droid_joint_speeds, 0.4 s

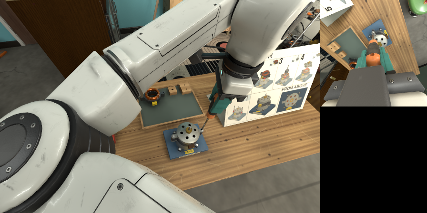R joints -55 83 81 118 -87 -102 47, 700 -16 264, 1 2 -100, -95 33 0, 31. Torso joints 487. Base. Head -12 56. Camera 512 181 576, 55 -11 -83, -20 -98 0

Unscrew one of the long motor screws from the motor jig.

[0.00, 0.03, 0.03, -0.01, -0.05, 0.03, -2.15, 1.00, -0.001, 0.000, 0.000, 0.000, 0.00, 0.00]
